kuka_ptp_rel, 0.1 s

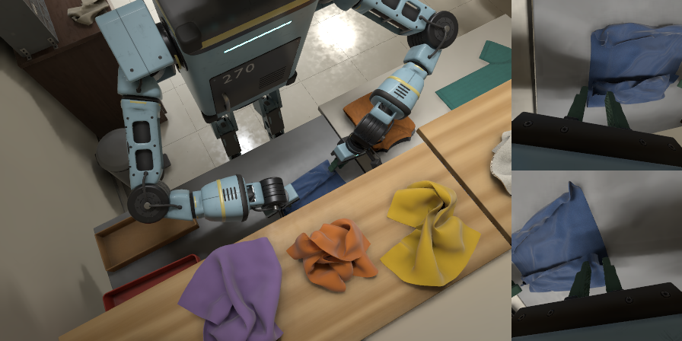R joints 68 31 -89 101 61 -69 72, 386 -73 43, 1 20 -98, 0 -98 -20, 22. L joints 70 49 -96 111 68 -53 64, 349 152 41, -1 -35 -94, -1 -94 35, 30. Torso joints 498. Base. Camera 610 -234 1045, -35 13 -93, 47 88 -6

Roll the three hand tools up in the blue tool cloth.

R: PTP_REL {A1 -0.62, A2 0.48, A3 0.35, A4 -0.28, A5 0.38, A6 1.41, A7 -1.01}
L: PTP_REL {A1 -0.80, A2 0.62, A3 0.28, A4 -0.56, A5 1.58, A6 2.18, A7 -2.27}
